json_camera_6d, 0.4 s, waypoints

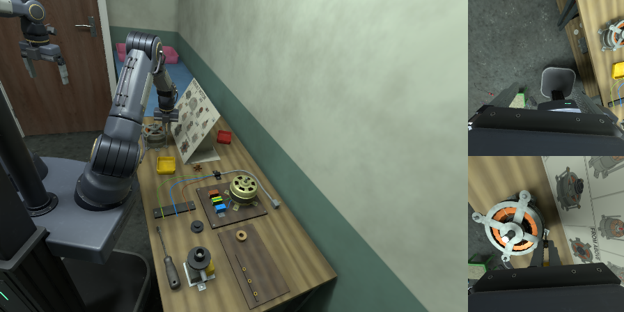R -334 -119 1178, -17 78 60, 98 5 21, 9. L -695 -295 895, -18 77 61, 98 20 4, 110. Base. Camera 780, 18 -77 -61
{"right": {"position": [-0.334, -0.119, 1.178], "rotation": [-0.138, -0.626, 0.767, 0.976, 0.047, 0.214], "gripper": 0.009}, "left": {"position": [-0.695, -0.295, 0.895], "rotation": [0.092, -0.602, 0.793, 0.980, 0.196, 0.036], "gripper": 0.110}, "base": [0.000, 0.000, 0.000]}

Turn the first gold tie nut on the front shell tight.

{"right": {"position": [-0.335, -0.120, 1.179], "rotation": [0.684, -0.350, 0.640, 0.710, 0.524, -0.471], "gripper": 0.000}, "left": {"position": [-0.695, -0.296, 0.895], "rotation": [0.092, -0.602, 0.793, 0.980, 0.196, 0.036], "gripper": 0.110}, "base": [0.000, 0.000, 0.000]}
